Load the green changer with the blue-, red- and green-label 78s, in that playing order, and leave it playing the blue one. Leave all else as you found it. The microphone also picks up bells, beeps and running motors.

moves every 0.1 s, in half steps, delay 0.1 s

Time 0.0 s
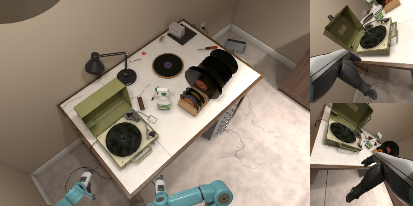C561 R493842304500600500500500600096t515488623i521606624m504606625e566795292 L393848317500600500500500400096t515512623i521394624m504394625e343839255

hold
R500496500 L500496500
R499486498e498498504 L501486497e501492502
R501474497e498492504 L501474497e503482501
R499464496e497482499 L501462497e504472499
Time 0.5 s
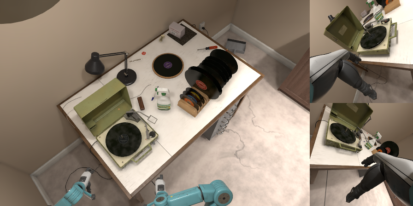C561 R493839304500600500500500600096t515488623i521606624m504606625e565794292 L393845317500600500500500400096t515512623i521394624m504394625e344837256

R501456497502500499500e498476497 L501454497503500501500e507470503
R500446500e498472494 L499446498e508468509
R499450498e499472491 L500452500500500500500e508468509
R500462500e500474493 L500462500e506470506
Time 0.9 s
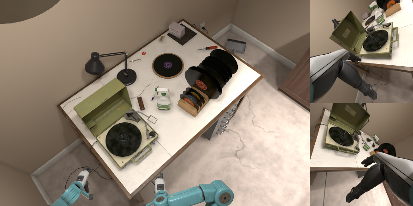C561 R493828303500600501500499600096t515488623i521606624m504606625e565788291 L393835317500600501500501400096t515512623i521394624m504394625e345830257

R500466500e503476493 L500466500e506472501
R500464500e502474492 L500464500e506470498
R500462500e502472492 L500460500e506466498
R500462500e502470492 L500462500e505464497
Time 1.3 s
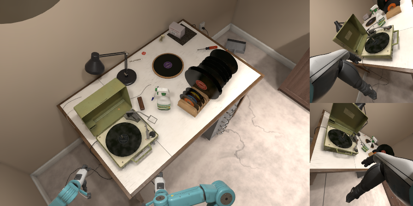C561 R493821303500600501500499600096t515488623i521606624m504606625e565784289 L393828317500600501500501400096t515512623i521394624m504394625e346825257

R500460500e502472492 L500462500e505464497
R500464500e502474492 L500466500e505466497
R500468500e500476493 L501466502e506470498
R500466500e500474493 L501464502e507468500
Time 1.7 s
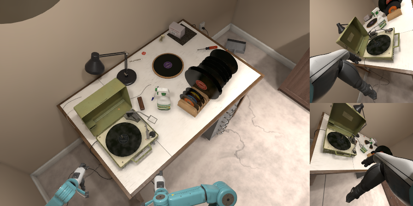C561 R493813303500600501500499600096t515488623i521606624m504606625e565778288 L393820317500600501500501400096t515512623i521394624m504394625e347817257

R500462500e500472493 L500464500e505466497
R501464502e500474493 L500464500e505466497
R499464503e501476494 L501464502e506468498
R499464503e499476496 L499464503e506468498
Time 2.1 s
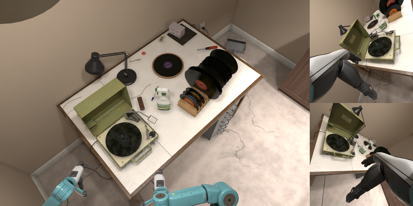C561 R493804304500600501500499600096t515488623i521606624m504606625e565771286 L393811317500600501500501400096t515512623i521394624m504394625e349809257

R500464500e499476496 L498462501e506466498
R500464500e498478497 L500464500e507468500
R499468503498500501500e499482498 L501470502e506470498
R499476503e498486501 L499478503e504472495
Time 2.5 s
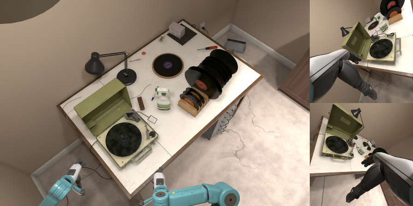C561 R493797304500600501500499600096t515488623i521606624m504606625e564767285 L393804317500600501500501400096t515512623i521394624m504394625e350803256

R501488502e498498504 L499488503497500499500e504482495
Re496506505 Le503494501
hold
hold
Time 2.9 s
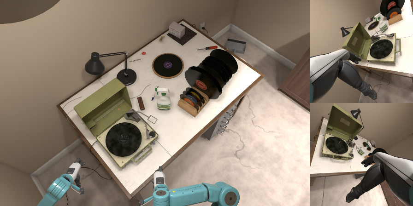C561 R494796304500600500500500600096t515488623i521606624m504606625e564766286 L393802317500600500500500400096t515512623i521394624m504394625e351800256

R498496501
R499498498
Rm500499500
Ri498500500m500485500
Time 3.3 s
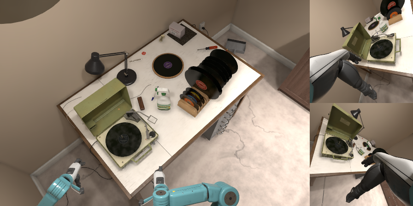C561 R493795304500600500500500600096t515488623i521606624m504606625e564766286 L393802317500600500500500400096t515512623i521394624m504394625e351800256

Ri496500500m500453485 L500500500
Ri495500500m501444465
Ri496500500m502456453
Rm502480462
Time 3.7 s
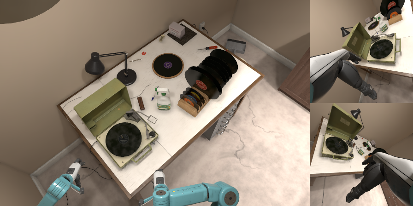C561 R493795304500600500500500600077t515488623i517605624m505555603e564766286 L393802317500600500500500400096t515512623i521394624m504394625e351800256

Rm501494481
Rm501498493
Rm500500498
hold
R498502504499500503500
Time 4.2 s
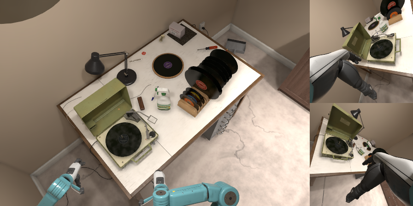C561 R493795304500600500500500600072t515488623i516605624m506543575e564766286 L393802317500600500500500400096t515512623i521394624m504394625e351800256

R494506509500500507500
R490510514500502512500
R488512518502502518500e508534509
R484516523503502522500e509548511
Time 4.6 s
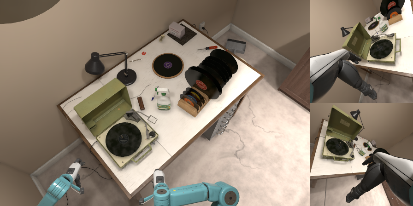C561 R492796306495600500501500600072t515488623i516605624m506544574e565768286 L393802317500600500500500400096t515512623i521394624m504394625e351800256

R481520529503504527500e513550508
R480522535504504531500e513556506
R481522536503506534500e518570505
R483524540504508538500e517578501
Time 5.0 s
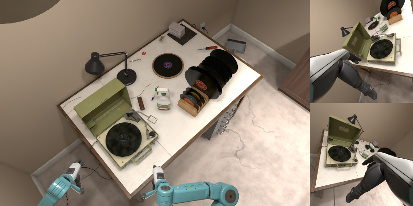C561 R487801313473596503504498600072t515488623i516605624m506544574e568783288 L393802318500600500500500400096t515512623i521394624m504394625e351800256

R488528544505510540500e518584495
R493528548506512542500e523586487
R500530548508516542500e527590480
R510532548508518542500e525592472
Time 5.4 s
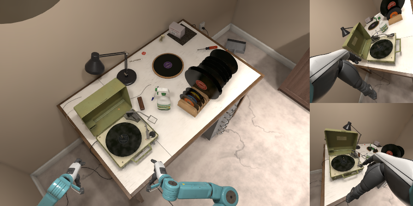C561 R483805321450586508511497599072t515488623i516605624m506544574e571797287 L393802318500600500500500400096t515512623i521394624m504394625e351800256

R519534547509518539500e525594465
R528536544511520536500e528590455
R535540539513520535500e525586448
R543542534515522531500e524582439
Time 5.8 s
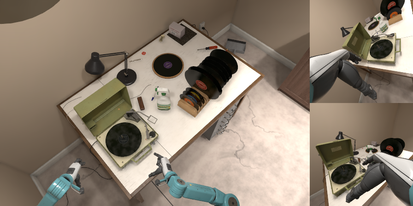C561 R486812332429567522525496597072t515488623i516605624m506544574e576816280 L393802318500600500500500400096t515512623i521394624m504394625e351800256

R550546525515522526500e526576433
R556548516516520521500e524568427
R558548508515518516500e525562424
R557548499518516512500e521552422
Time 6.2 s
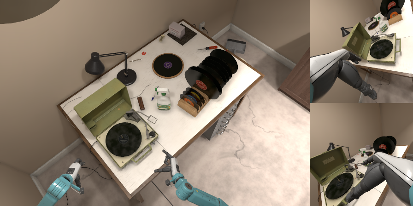C561 R497821338422549539541492591072t515488623i516605624m506544574e582832266 L393802317500600500500500400096t515512623i521394624m504394625e351800256

R553548489517514508500e521542422
R548546483515510505500e519532423
R543542479514508500500
R537538473512506497500
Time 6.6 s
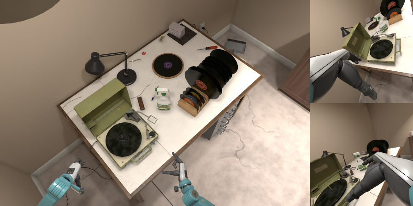C561 R510831336424538553551483585072t515488623i516605624m506544574e588842245 L393802317500600500500500400096t515512623i521394624m504394625e351800256

R532536469511504495500
R528532470511500495500
R521530470508498495500
R515526471506498494500
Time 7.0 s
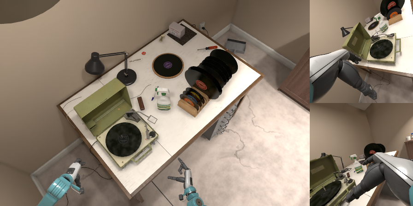C561 R516838331426536557552475582072t515488623i516605624m506544574e590844235 L393802317500600500500500400096t515512623i521394624m504394625e351800256

R511522473506498494500
R509518477504498495500
R505514482502498496500
R502508489503498498500
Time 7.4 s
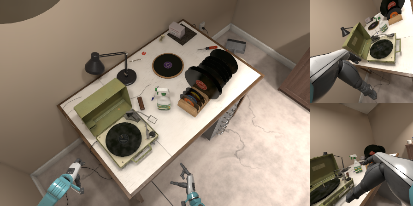C561 R519843325427537558549470582072t515488623i516605624m506544574e592844226 L393802317500600500500500400096t515512623i521394624m504394625e351800256

R501504494
hold
hold
Rt500501500i500495501 L537516509506510498500t500499500i500501500m500501500e501500502
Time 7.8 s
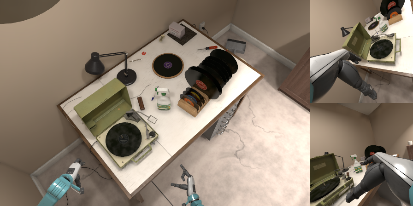C561 R519844324427537557548468582072t515488623i516605624m506544574e592844224 L393802317500600500500500400096t515512623i521394624m504394625e351800256

Rt500506501i500489501 L576532517511518495500t500496501i500505501m500505500e508510512
Rt500511501i500484501 L590538520513522494500i500505501
Rt500515501i500486500 L590540520513524494500t500492501i500508501m500505500
Rt500514500i500487500 L590538520513524494500t500493501m500505500
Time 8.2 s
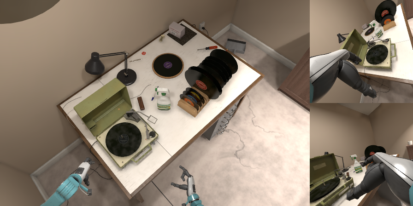C561 R519844324427537557548468582061t515493624i516594625m506544574e592844224 L406807321503600506489506401096t515509624i521399625m504398625e353802258

Rt500512500i500487500 L590538520513524494500t500494500i500505500m500505500
Rt500513500i500487500 L588538521513522494500t500496500i500504500m500505500
Rt500513500i500488500 L588540521512522492500t500496500i500504500m500505500e540548531
Rt500512500i500488500 L590538520512524492500t500495500i500504500m500505500
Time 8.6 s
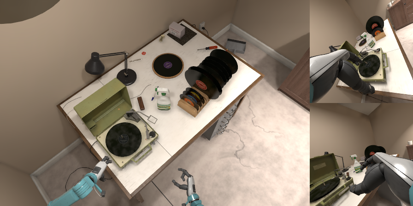C561 R519844324427537557548468582037t515509624i516578625m506544574e592844224 L425815325508599514473516405082t515501624i521406626m504403625e359810265

Rt500510500i500489500 L588538521513524494500t500495500i500504500m500505500
Rt500509500i500489500 L588538521514522493500t500496500i500504500m500505500
Rt500509500i500496500 L588538521514522493500t500496500i500504500m500505500
Rt500510500i500496500 L588538521513522494500t500496500i500504500m500505500
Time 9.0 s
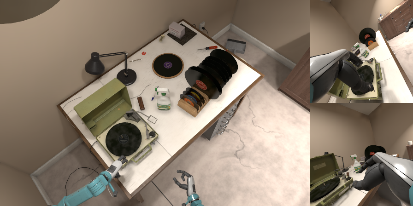C561 R519844324427537557548468582017t515522624i516565625m506544574e592844224 L445824330516596521458526413071t516496624i521410626m504409625e369819272

Rt500501499i500497499 L587540520513524494500t500496500i500504500m500505500
Rt500505498i501491498m500500498 L588540521513524494500t500496500i500504500m500505500
Rt500503500i500499500m500499500 L588538521513522494500t500496500i500504500m500505500
Rt500502501m500500501 L588538521513522494500t500496500i500504500m500505500
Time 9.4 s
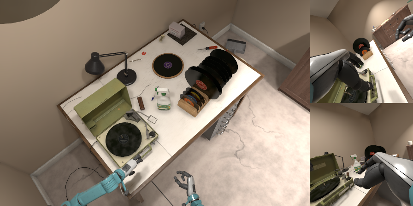C561 R519844324427537557548468582008t515529624i516559625m506544574e592844224 L464832335524593526445536424062t516492624i521415626m504415625e379827275

Rt500501501m500500501 L588538521514522493500t500496500i500505500m500505500
Rt500501500i500498500 L586538522514522493500t500496500i500505500m500505500
Rt501508498i501492498m500500497 L581536521513522494500t500496500i500505500m500505500
Rt500503500i500499500m500500499 L551524512507514496500t500496500i500505500m500505500
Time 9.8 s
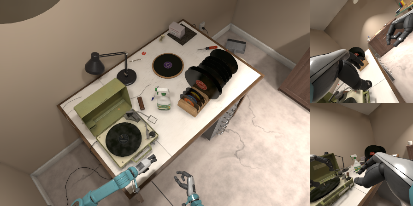C561 R519844324427537558548468582004t515532624i516559625m506544574e592844224 L486841340534589531434546440050t516487624i521421626m504422625e394834279

Rt499500501i499503501m500500501 Lt500496500i500505500m500505500
R500500500t499497501m500500502 L500500500t500496500i500506500m500505500
Lt500496500i500506500m500505500
Lt500496500i500506500m500505500
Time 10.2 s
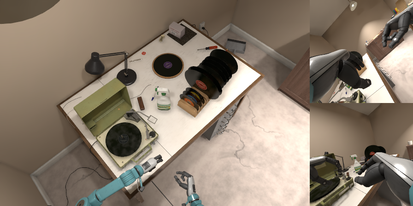C561 R519844324427537557548468582003t515533625i516559626m506544574e592844224 L490843341537588531433548444040t516483624i521428626m504428625e396834279

Lt500495500i500506500m500505500
Lt500495500i500506500m500505500
Lt500495500i500506500m500505500
Lt500495500i500506500m500505500
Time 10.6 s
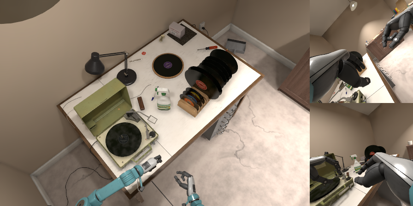C561 R519844324427537557548468582004t515533624i516560626m506544575e592844224 L490843341537588531433548444029t516478625i521434626m504433625e396834279

Lt499495500i500506500m500505500
Lt499495500i500506500m500505500
Lt500495500m500505500
Lt500495500m500505500
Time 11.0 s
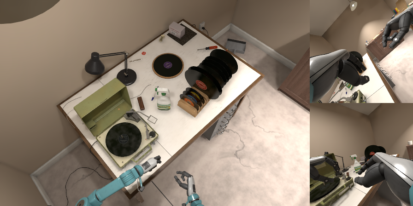C561 R519844324427537557548468582004t515533624i516560626m506544575e592844224 L490843341537588531433548444017t515472625i521441626m505439625e396834279

Lt500494500
Lt500494500
Lt500498500
Lt500495498i500503498m500501499 B503495505
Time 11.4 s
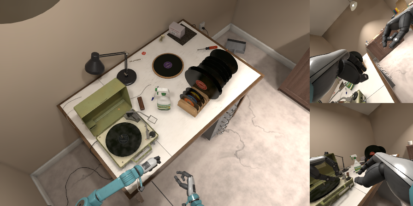C561 R519844324427537557548468582004t515533624i516560626m506544575e592844224 L490843341537588531433548444007t515465625i521444626m505444625e396834279

Lt500498500i501500500m499500500 B507488513
Li500499500 B511480521
Li500498501 B516473528
B520466535
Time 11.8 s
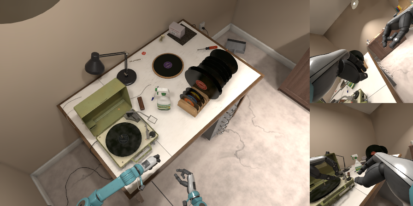C561 R519844328425537555545468583004t515533624i516560626m506544575e596844231 L490843344536588532435548441004t515463624i521444625m504444625e398834279

B524461542
B527456548
B530451552
B533447556
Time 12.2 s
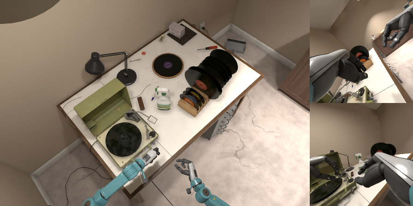C561 R520844343418537545534468588004t515533624i516560626m506544575e608844257 L489843355531588537443548434004t515463625i521443626m504444625e405834279

B535445559
B536444561
B536444561
B536444561
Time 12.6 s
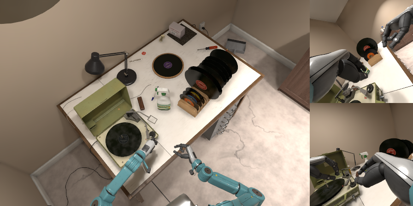C561 R518844365412537529518468593004t515533624i516560626m506544575e620844296 L485843371524588542456548424004t515463625i521443626m504444625e417834281

B535445560
B533447557
B530451553
B528455548
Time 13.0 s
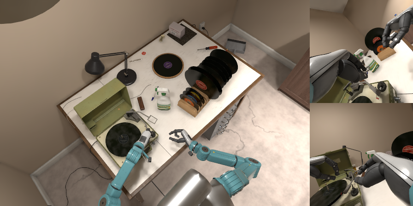C561 R511844386408537512500468595004t515533624i516560626m506544575e625844338 L478843387516588545471548417004t515463625i521443626m504444625e428834285

B525460543
B521466537
B516472530
B512479522
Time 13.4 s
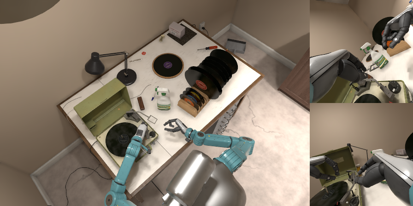C561 R503844402407537498486468594004t515533624i516560626m506544575e622844373 L470843398509588547483548414004t515463625i521443626m504444625e436834290

B508487514
B503494506
hold
hold
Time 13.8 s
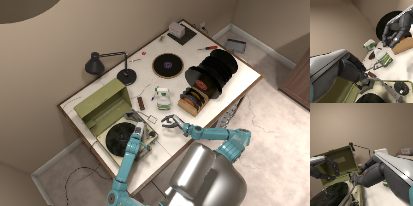C561 R501844406407537495482468593004t515533624i516560626m506544575e621844379 L468843400507588547487548413004t515463625i521443626m504444625e437834291

hold
hold
hold
hold
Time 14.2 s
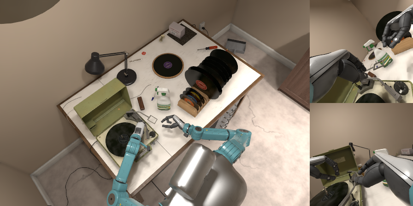C561 R501844406407537495482468593004t515533624i516560626m506544575e621844379 L468843400507588547486548413004t515463625i521443626m504444625e437834291

R498520497 L498518497
R494542494 L494538494
R490550492 L492548491
R490548492500498500500 L492546491
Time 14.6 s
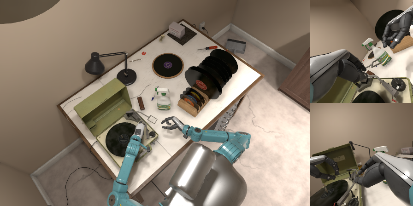C561 R500850405407537495482468593004t515533624i516560626m506544575e621847376 L467848399507588547487548413004t515463625i521443626m504444625e438836289

R493548493 L492546491500498500500
R494546494 L493544493
R495530496499500498500 L497528495
R499510498
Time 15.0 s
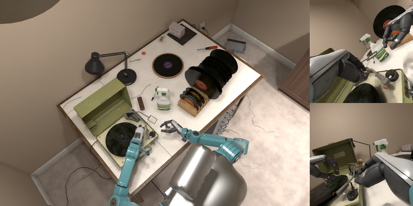C561 R498860403407537494481468593004t515533624i516560626m506544575e618853368 L465858397507588547487548413004t515463625i521443626m504444625e439840285

hold
hold
R486520507e483510499 L504516499
R469542515e463524491 L508534502
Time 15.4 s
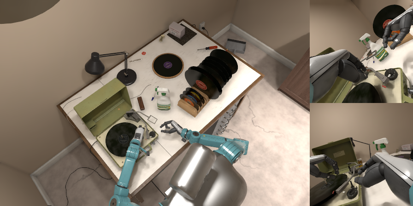C561 R498860403407537494481469593004t515533624i516560626m506544575e618853368 L465858397507588548487548413004t515463625i521443626m504444625e439840285

R463550517e453530483 L508542502
R464550514501500502500e453528478 L508536502
R465542513e455524482 L510528501
R471536510e459520484 L510520501500502500500
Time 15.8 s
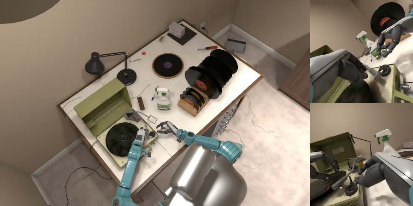C561 R490871407407536494481468593004t515533624i516560626m506544575e609859365 L468866397507588547487548413004t515463625i521443626m504444625e442843284

R476522506e469512489 L510514501
R481512503e476508496 L508512502
R484504501 L506512501
R486502500 L503512501
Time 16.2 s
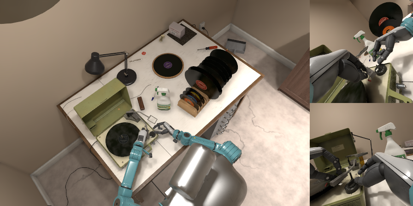C561 R485875408407536494481468593004t515533624i516560626m506544575e602862362 L469869398507588547486548413004t515463625i521443626m504444625e444844284

R487500499
R487502499
R483502499
R483502499t501500500 L500508500i500501500
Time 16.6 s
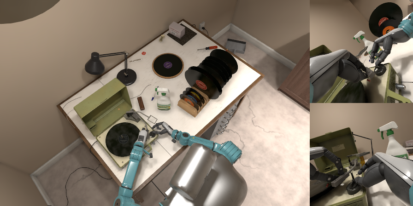C561 R483875408407537494481468593002t514534624i516560626m506544575e600862363 L470869398507587548486549414005t515463625i521443626m504444625e444845284

R489500498 Li500502499
Rt501497501 Lt501499499
R507498503
R518496505
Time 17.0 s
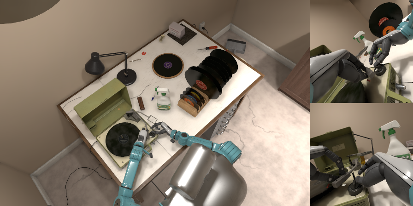C561 R482875408407537494481468593002t515535624i516560626m506544575e598862363 L470869398507587548486549414005t515463624i521443625m504444625e444845284

R525486498t501497501 Lt501499500
R526478488502500499500t500499500
R514482477513496501500t500501500 Li500503499
R501492468525490502500t500501500
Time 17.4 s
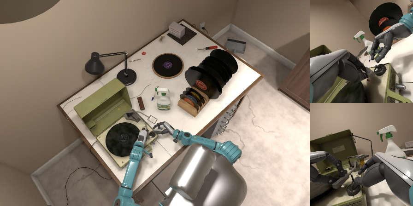C561 R486872406407537494481466592004t515532625i516560626m506544575e603861364 L470869398507587548486549414005t515463624i521443625m504444625e444845284

R493496464530488502500
R493496464530488502500
R494498466531488504500 Li500504500
R495502470533488503500
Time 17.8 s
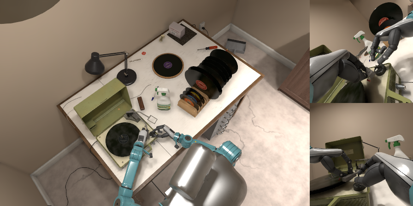C561 R485870399407537494474447581003t515533625i516560626m506544575e602864354 L470869398507587548486549414004t515463624i521443625m504444625e444845284

R494510483532488501500
R494516494527488501500e455508460 Li500504499
R496512501517492501500
Li500503498
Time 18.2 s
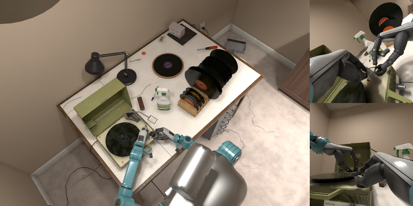C561 R484873396407537494469431565003t515533625i516560626m506544575e593867341 L470869398507587548487549414004t515463624i521444626m504444625e444845284

hold
Lt502499500
hold
R494504502
R486506504
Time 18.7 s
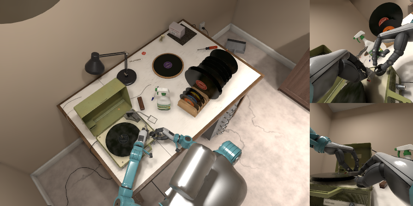C561 R484873396407537494468430564003t515533625i516560626m506544575e592867341 L470869398507587548487549414004t515463624i521444625m504444625e444845284

R485506503
R486504500
R487502499
R487502499
